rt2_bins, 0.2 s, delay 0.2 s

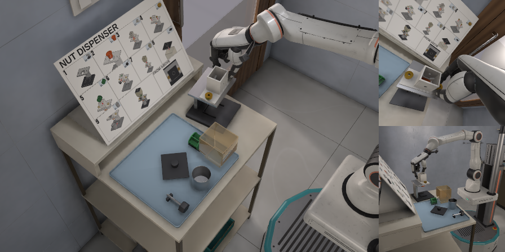R 636 48 162, 0 0 -100, 100 0 0, 6, tips 17 46 177, 27 85 179, 10 63 99, -14 59 88, -31 58 79. Camera 114 838 1138, 38 -45 -81, -76 -65 0

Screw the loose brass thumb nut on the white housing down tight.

0 128 128 128 128 128 128 239 126 116 131 126 139 131 128 128 128 128 128 128 128 128 128
